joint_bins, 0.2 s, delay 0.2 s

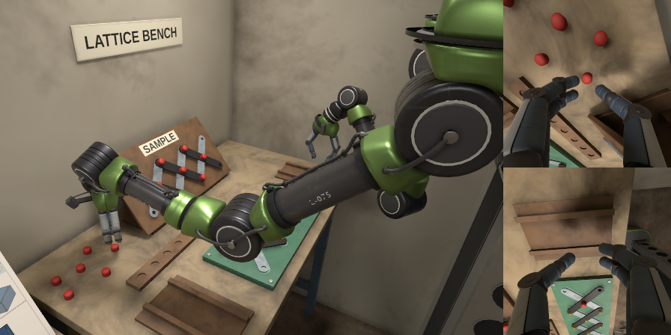R joints 35 -5 141 22 -101 156, 374 -375 96, -1 0 -100, -100 -1 1, 35, tips 0 -26 145, 12 25 146, -12 26 147. L joints 6 40 66 25 -81 136, 725 254 37, -8 4 -100, 78 -62 -9, 23, tips 0 21 146, 12 -19 147, -12 -20 146. Torso joints 566. Base. Camera 119 702 613, 39 -79 -47, -88 -46 5

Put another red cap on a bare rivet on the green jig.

128 128 128 128 128 128 70 128 128 128 128 128 128 128 128 128 128 126 126 129 134 125 48 128 128 128 128 128 128 128 128 128 128 128 128 128
